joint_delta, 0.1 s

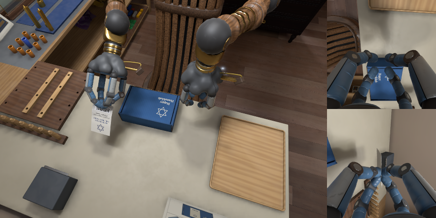R joints -52 -16 26 111 -22 -47 81, 643 -124 1000, 82 3 -57, 43 -69 58, 1, tips 0 -11 173, 10 0 172, 0 9 172, -11 -1 173. L joints -88 -12 71 114 12 -109 -110, 498 183 967, 0 0 -100, 66 75 0, 30, tips 0 25 179, 25 0 179, 0 -25 179, -24 0 179. Torso joints 617. Base. Camera 879 185 1555, -45 -16 -88, -31 95 -2

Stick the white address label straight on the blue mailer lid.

R500451430531417494598499t500513491i479501484m500480485r522502484 L500500500500500500500501t500500500i500500499m500500500r500500500 B500500500
